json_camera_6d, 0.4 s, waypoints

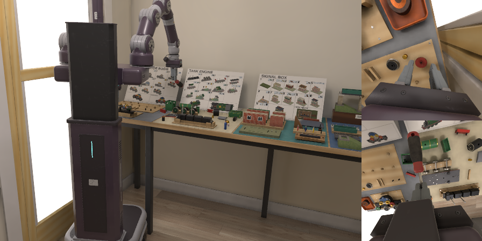R -43 -274 2094, 0 95 32, 92 12 -36, 5. L -466 -146 2279, -3 97 25, -61 -21 76, 41. Base. Camera 507, 3 -97 -26
{"right": {"position": [-0.043, -0.274, 2.094], "rotation": [0.381, -0.296, 0.876, 0.925, 0.117, -0.363], "gripper": 0.005}, "left": {"position": [-0.466, -0.146, 2.279], "rotation": [-0.789, 0.133, -0.600, -0.614, -0.212, 0.761], "gripper": 0.041}, "base": [0.000, 0.000, 0.000]}

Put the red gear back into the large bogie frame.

{"right": {"position": [-0.043, -0.274, 2.094], "rotation": [0.381, -0.297, 0.876, 0.925, 0.117, -0.363], "gripper": 0.000}, "left": {"position": [-0.463, -0.117, 2.288], "rotation": [-0.784, 0.143, -0.604, -0.620, -0.217, 0.754], "gripper": 0.041}, "base": [0.000, 0.000, 0.000]}
